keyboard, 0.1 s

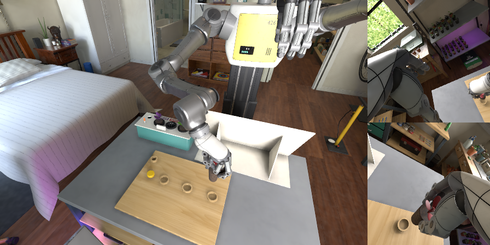R 109 509 416, -1 100 -1, 79 0 -61, 33, tips 14 24 134, 26 73 136, 7 74 135, -11 45 62. L 218 108 443, 0 100 0, 21 0 98, 104, tips 9 10 133, 25 -112 135, 6 -113 135, -11 -113 131. Base. Camera 681, 0 60 80, 100 0 0

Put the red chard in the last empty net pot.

R> a11 r17 w9 e2 x15 ring 0 1 -1
